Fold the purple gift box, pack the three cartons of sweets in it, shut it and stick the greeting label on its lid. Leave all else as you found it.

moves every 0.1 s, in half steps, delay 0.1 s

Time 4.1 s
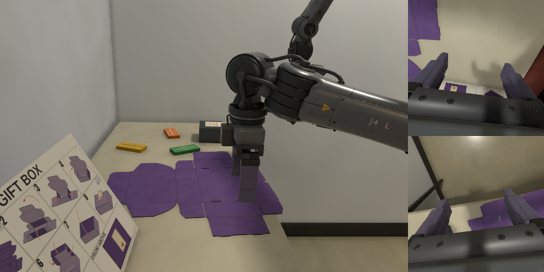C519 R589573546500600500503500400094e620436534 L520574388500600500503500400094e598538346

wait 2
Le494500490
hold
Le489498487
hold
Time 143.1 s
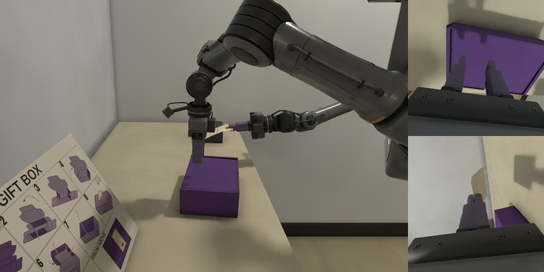C519 R526592536401514506514599499000e663565562 L498592462500600500510500599036e522503394

R487500376500502500500e435564473 L497502505
R487500376500502500500e427572462 L499502506
R486500378499502502500e421578449 L500502504
R486500378499502502500e416582432 L498500503
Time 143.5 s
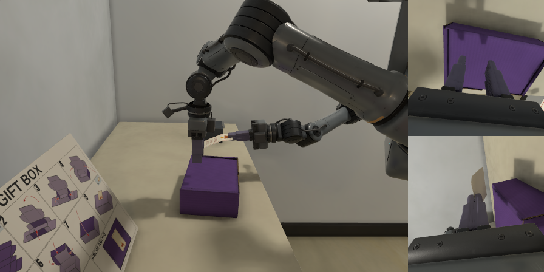C519 R523592509401514508514599499000e649579557 L498593463500600500510500599036e522503395

R487500376500502500500e412582416 L497502505
R488500386500502500500e417574407 L497502505
R493502430e448544437
R498500478e481512476
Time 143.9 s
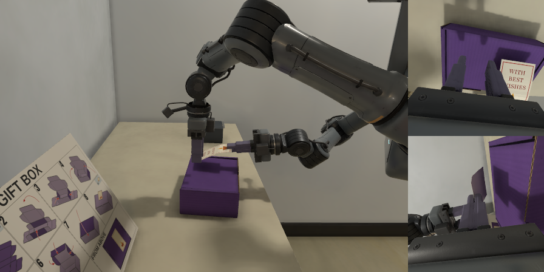C519 R520592483401514509514599498000e631596540 L497593464500600500510500600036e523504397

Re499500497
hold
R497502501
R491516500
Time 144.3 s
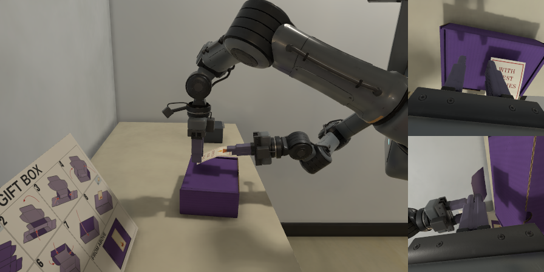C519 R520592480401514509514599498000e629598537 L497593465500600500510500599036e523504397

R486530501 L500500500
R488534500
R495530502 L502504505
R502526501 L504518530
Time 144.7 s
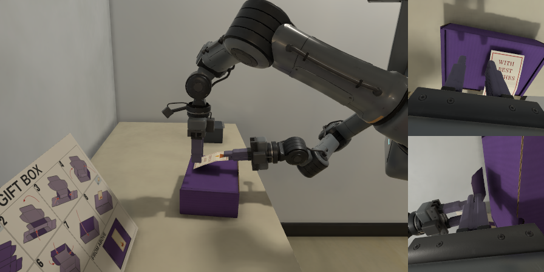C519 R518597480401514509513599498000e629598536 L497593465500600500510500600036e523504397

R506524501 L509534558
R506524501 L510540572500498500500
R506524501 L508540568
R504514497 L504538546
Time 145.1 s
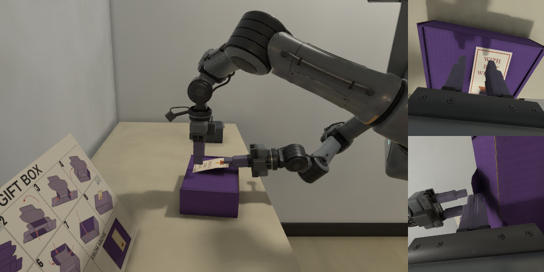C519 R519603480401514509513599498000e631600535 L499599475500600500509500600036e525509408

L503536523
L501530507
L499524502
L499512502
